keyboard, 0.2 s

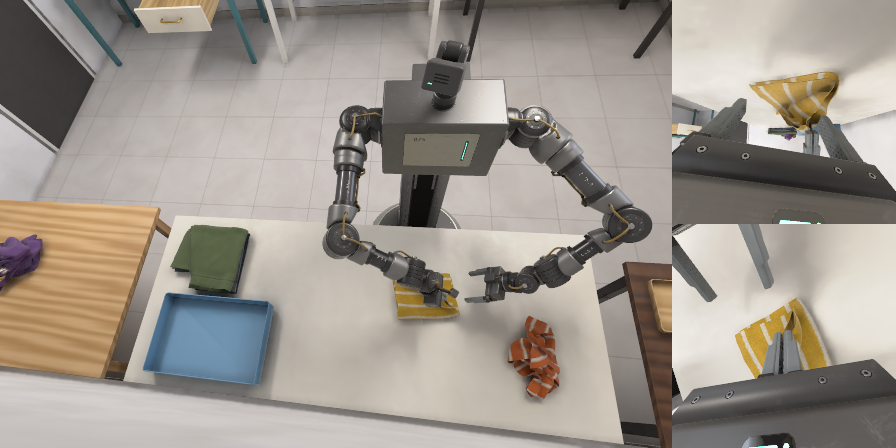R 216 1364 335, 44 90 -6, -19 3 -98, 2. L 323 1387 376, -74 67 10, -30 -19 -93, 100. Base. Camera 2270, -11 90 43, 99 12 0

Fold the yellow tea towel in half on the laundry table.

L> a11 r1 s9 i1 e3 x6
